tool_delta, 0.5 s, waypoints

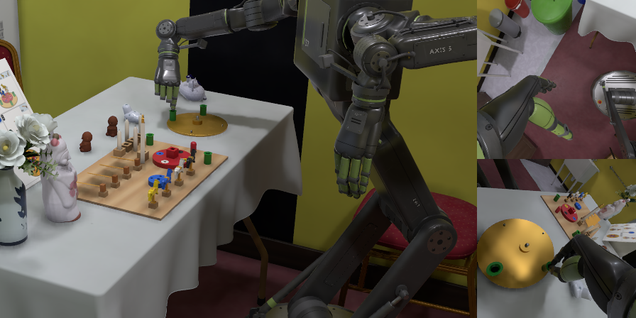R -152 838 2254, -1 100 1, 9 1 -100, 0, tips 15 37 124, 17 51 125, 6 44 74, -10 40 66, -21 39 59. L 264 606 1359, 37 83 42, 54 -56 62, 96, tips 15 12 123, 21 -106 124, 4 -106 125, -13 -107 122, -28 -104 102. Base. Camera 1635, 2 41 91, 100 -6 0

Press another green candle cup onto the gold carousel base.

R500500509t500509498i501494498m500499500r500500500l500500500 L500500500500500500500 B500500500
